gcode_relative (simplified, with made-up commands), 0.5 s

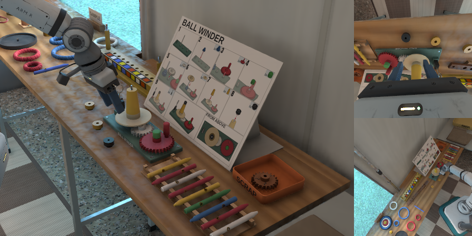R 516 9 105, 32 7 -94, -47 88 -10, 55. Base. Camera 536 -1147 745, 11 85 -51, 99 -13 0

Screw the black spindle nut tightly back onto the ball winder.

G91 G1 X-14.2 Y-25.9 Z-21.8 A-4.8 B12.1 C21.6 S46.6
